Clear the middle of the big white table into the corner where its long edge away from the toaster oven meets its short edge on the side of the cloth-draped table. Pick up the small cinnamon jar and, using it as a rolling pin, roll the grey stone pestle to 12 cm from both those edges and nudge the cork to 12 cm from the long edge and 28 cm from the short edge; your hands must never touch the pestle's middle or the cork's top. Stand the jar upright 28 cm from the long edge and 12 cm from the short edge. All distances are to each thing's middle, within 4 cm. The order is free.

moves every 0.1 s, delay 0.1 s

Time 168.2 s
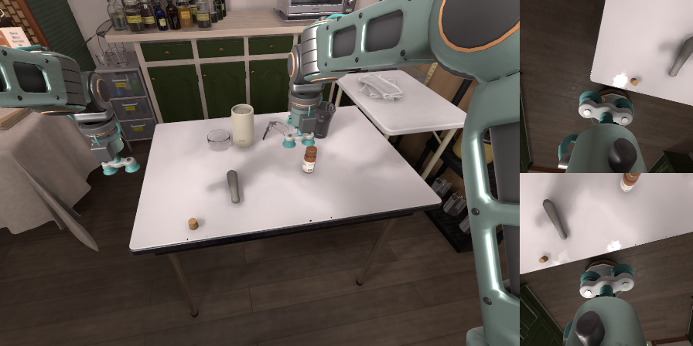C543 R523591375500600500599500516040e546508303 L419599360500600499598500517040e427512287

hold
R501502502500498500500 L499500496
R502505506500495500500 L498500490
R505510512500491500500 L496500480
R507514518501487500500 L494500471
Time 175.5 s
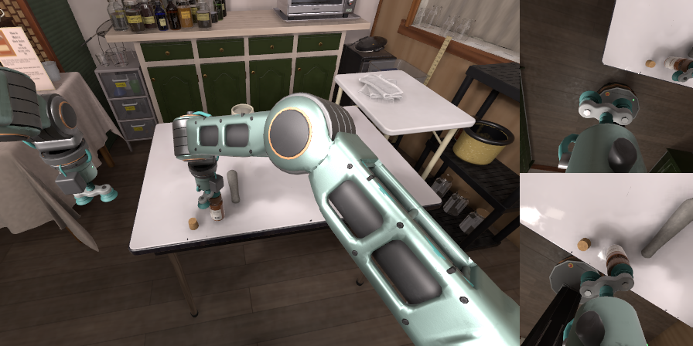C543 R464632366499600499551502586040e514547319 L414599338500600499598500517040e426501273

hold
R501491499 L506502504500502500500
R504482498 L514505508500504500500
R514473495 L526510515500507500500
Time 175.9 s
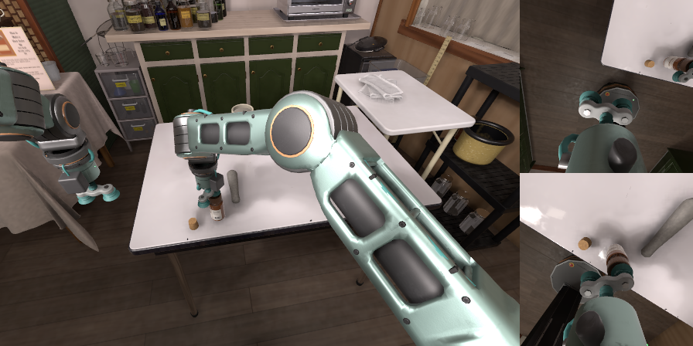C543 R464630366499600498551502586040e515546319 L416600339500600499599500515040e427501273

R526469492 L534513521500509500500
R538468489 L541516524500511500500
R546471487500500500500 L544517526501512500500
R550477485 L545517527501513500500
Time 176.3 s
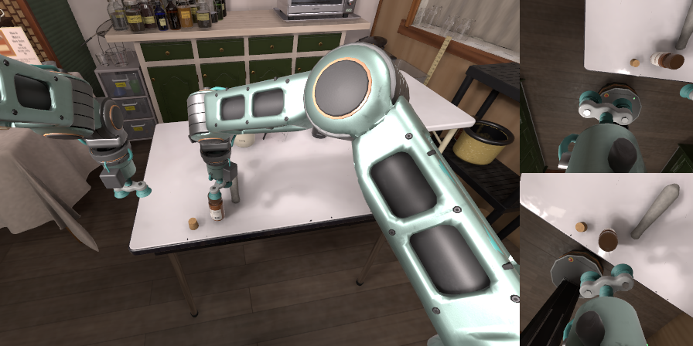C543 R476618362499600499551502586040e526533318 L431606348500600499600500502040e433506281

R552483484e553475498 L544517527501513500500
R553487483 L544517526501513500500
R553488483 L544517526501512500500
R553488483 L544517527500512500500
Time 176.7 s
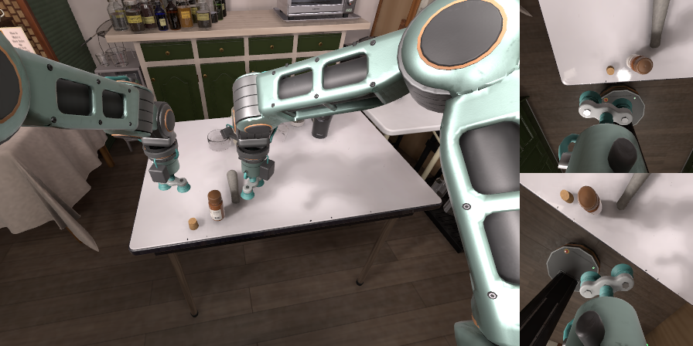C543 R500610354498600499551502586040e553519315 L452614360499600500598500481040e445518292

R553488483 L544518527500511499500
R552489484 L541517525501509499500
R547489485 L537515522501506500500
R536492489 L528511517501504500500
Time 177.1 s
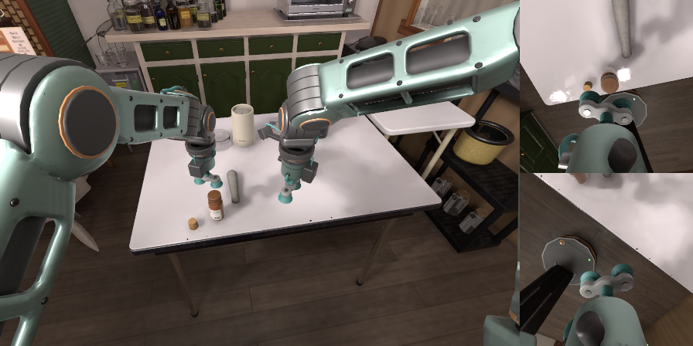C543 R521606347498600499551502586040e572513308 L469621370500600499595500468040e453531300

R524494493 L518507511501503500500
R512497496 L508504506
hold
hold
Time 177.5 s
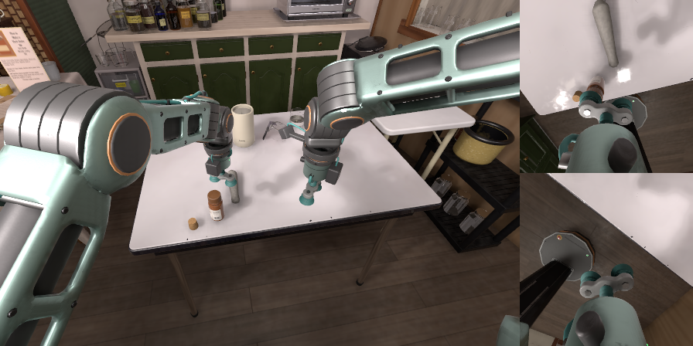C543 R528604345498600498551502586040e578512305 L475623374500600500594500466040e456536302

hold
hold
L499505496500500500460
L498510491e495498501
Re502503502 L497515487e495497500
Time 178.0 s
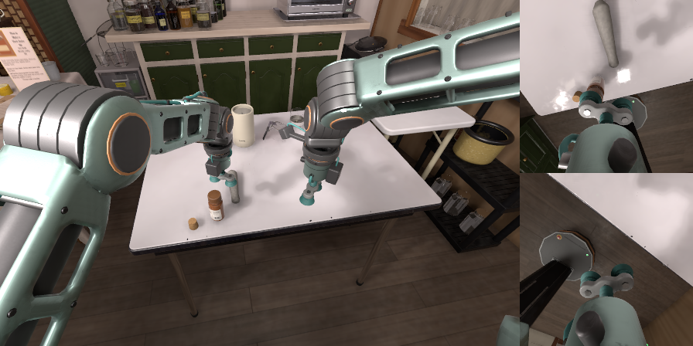C543 R528604345499600498551502586040e577512305 L474625372500600500594500466040e455535302

L497517486e498497499
L498516489
L499511494
L499509498
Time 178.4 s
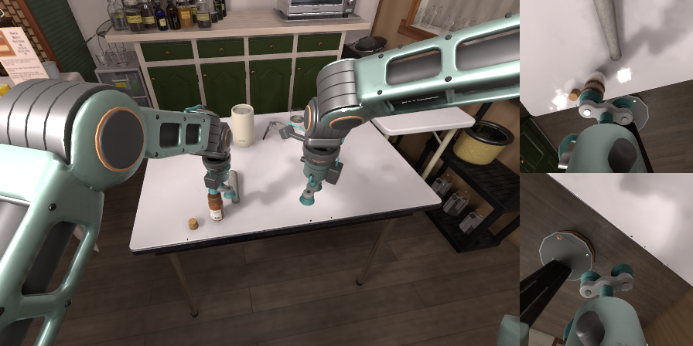C543 R528604345499600498551502586040e578512305 L473631368500600500594500466000e455535302

L500507500
L500504500
hold
hold
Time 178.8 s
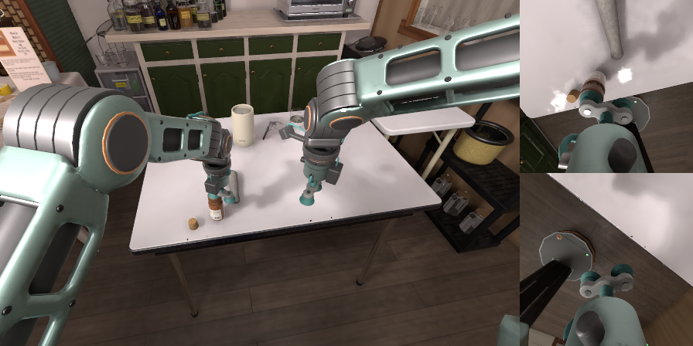C543 R528604345499600498551502586040e578512305 L473634367499600500594501466000e456536303

L500491500
L498482498500500498500
L491475491503500499500e489474487
L481474482507500501500e483464481
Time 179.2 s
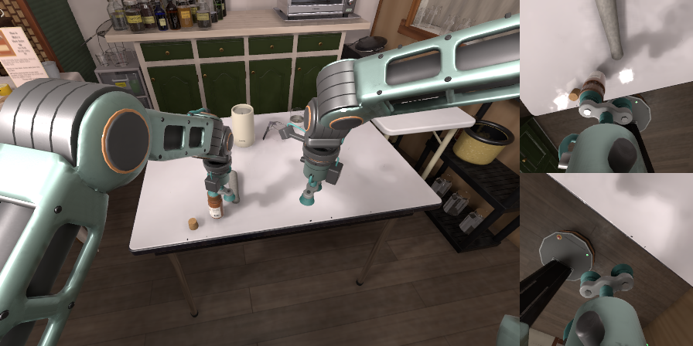C543 R528604345499600498551502586040e578512305 L473629367497600502594503466000e456530299

L469482474510500502500e478462478
L459494468511500503500e472466480
L456502467510501504500e474473482
L459502469509501504500e481478483
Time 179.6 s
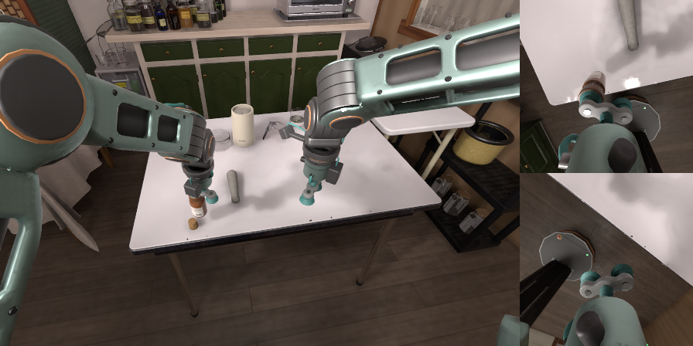C543 R528604345499600498551502586040e578512306 L461623358492598516594513467000e449518292

L470501476507500503500e487485487
L481500484505500501500e491491492
L490501492e493496497
Le494499499
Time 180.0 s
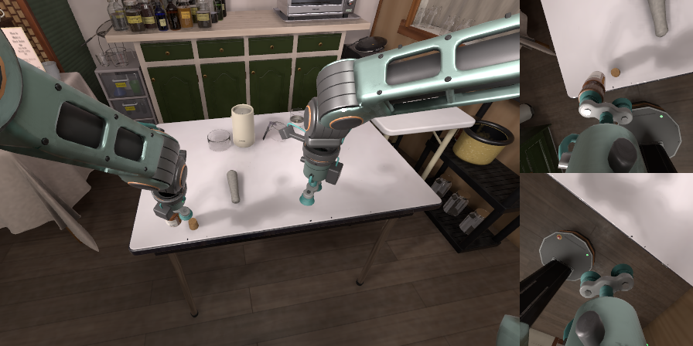C543 R528604345499600498551502586040e578512306 L447624347485594529592525469000e445511286

L499500500e494500501
L500500500499501497500e494500501
Le493500501
Le493501501
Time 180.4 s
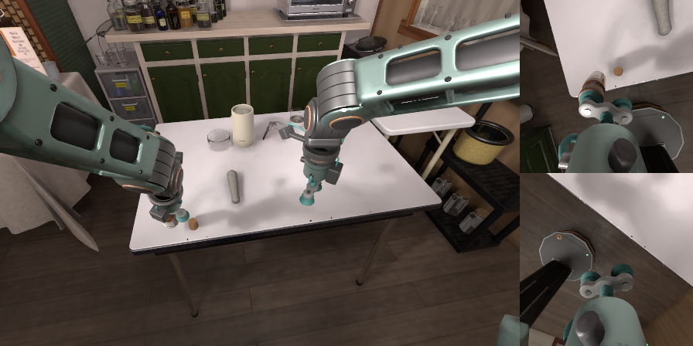C543 R528604345499600498551502586040e578512305 L447624347485594529592524469000e445511286

Le494500501
Le494500501
L500501500
L500506500
